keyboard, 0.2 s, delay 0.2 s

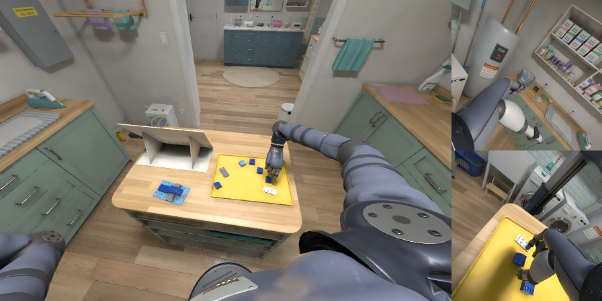R 243 633 436, 0 100 0, -22 0 -98, 29, tips 15 16 125, 15 77 126, 6 43 74, -10 40 66, -21 39 60. L -657 136 41, -66 29 69, 71 -4 70, 96, tips 15 12 123, 21 -106 124, 4 -106 125, -13 -107 122, -28 -104 102. Base. Head -23 47. Camera 706, 0 74 68, 100 0 0

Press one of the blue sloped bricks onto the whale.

R> a7 f8 s4
